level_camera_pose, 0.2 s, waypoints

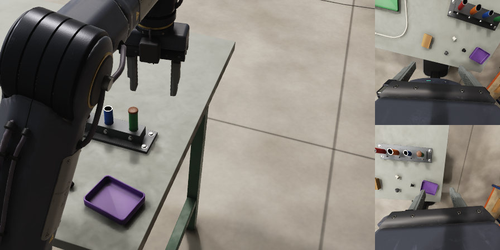R -32 534 702, 0 100 0, 99 0 -14, 62. L -364 523 688, 0 100 0, 99 0 -14, 110. Camera 776, 3 67 75, 100 -5 0
R492633425500600500599500486062 L409631422500600500599500486110

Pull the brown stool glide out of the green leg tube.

R487638437500600500599500486054
